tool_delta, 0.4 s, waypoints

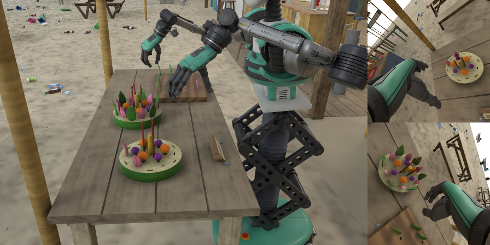R -145 414 1441, 4 95 30, -89 17 -42, 21, tips 14 28 124, 24 64 126, 6 65 126, -10 40 66, -22 39 59. L 22 331 852, 1 100 -1, 95 -1 32, 96, tips 15 12 123, 21 -106 124, 4 -106 125, -13 -107 122, -28 -104 102. Base. Camera 612, 0 45 89, 100 0 0

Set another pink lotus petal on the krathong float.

R502499499500500500499t500500500i500500500m500499500l500500500 L498501500500500500500 B493432430
